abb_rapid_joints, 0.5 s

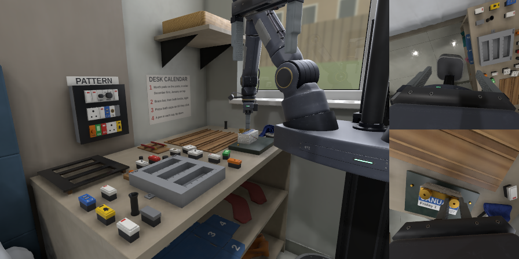R joints 98 15 -10 123 21 24 -77, -25 -502 871, 0 0 -100, -74 -67 0, 23. L joints -42 36 -5 73 -13 84 41, 444 -35 1147, 0 0 -100, 0 -100 0, 110. Torso joints 553. Base. Camera 777 249 1093, -53 -82 -21, -84 54 -3
T_ROB_R: MoveAbsJ [98.2,15.2,-9.9,123.1,21.2,24.0,-77.3], vmax, fine, tool0;
T_ROB_R: g_MoveTo 23.4;
T_ROB_L: MoveAbsJ [-42.1,36.2,-5.1,73.1,-12.8,83.5,40.6], vmax, fine, tool0;
T_ROB_L: g_MoveTo 110.0;
Set_torso [552.9];
Set_base [0.0,0.0,0.0];

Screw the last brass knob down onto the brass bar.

T_ROB_R: MoveAbsJ [87.4,15.8,-22.2,123.2,28.5,25.9,-23.6], vmax, fine, tool0;
T_ROB_R: g_MoveTo 13.5;
T_ROB_L: MoveAbsJ [-42.2,36.2,-5.1,72.9,-12.8,83.7,40.6], vmax, fine, tool0;
Set_torso [551.8];
Set_base [0.0,-0.1,0.0];
